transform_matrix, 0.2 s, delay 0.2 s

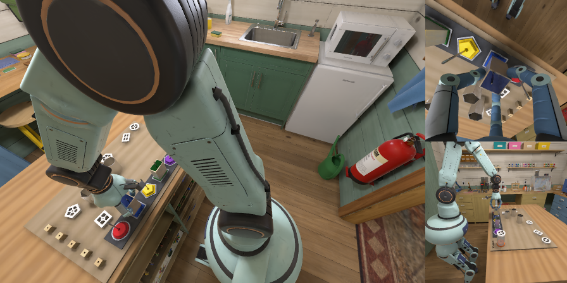R 342 92 111, 0 0 -100, 1 100 0, 44, tips 0 -29 146, 27 15 146, -26 15 146. Base. Camera 2 141 669, 24 -57 -78, -92 -39 0
matrix: -1.000 0.013 0.001 0.342 0.013 1.000 -0.002 0.092 -0.001 -0.002 -1.000 0.111; gripper: 0.044; thumb: 0.000 -0.029 0.146; index: 0.027 0.015 0.146; middle: -0.026 0.015 0.146
base: 0.000 0.000 0.000

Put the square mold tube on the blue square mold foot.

matrix: -1.000 0.013 0.005 0.342 0.013 1.000 -0.010 0.091 -0.005 -0.010 -1.000 0.101; gripper: 0.030; thumb: 0.000 -0.024 0.144; index: 0.015 0.012 0.142; middle: -0.016 0.012 0.143
